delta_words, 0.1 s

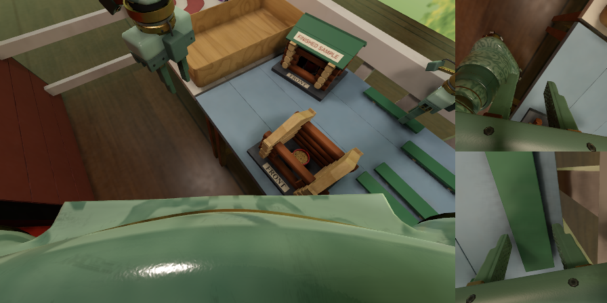R 630 458 327, 0 100 -1, 83 0 56, 54. L -116 276 292, 0 100 0, 63 0 78, 36. Base. Camera 1326, 0 92 39, 100 0 0

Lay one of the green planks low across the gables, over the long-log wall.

R down 6 tipaway 0 L right 0 B500500500
